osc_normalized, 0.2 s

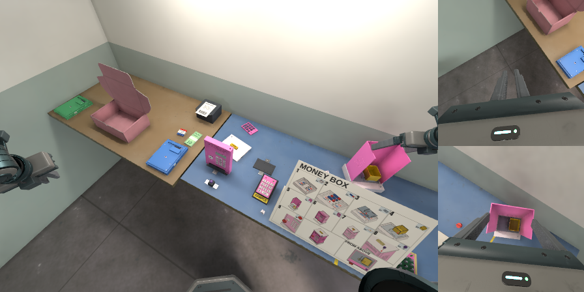R 552 -745 234, 47 -9 -88, -20 -98 0, 119. L 515 503 291, 43 26 -87, 51 -86 0, 20. Base. Camera 130 -9 856, 63 -6 -77, -10 -99 0

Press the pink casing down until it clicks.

[0.002, 0.000, -0.042, 0.000, 0.000, 0.000, -0.86, 0.000, 0.000, 0.000, 0.000, 0.000, 0.000, 0.69, 0.000, 0.000, 0.000]
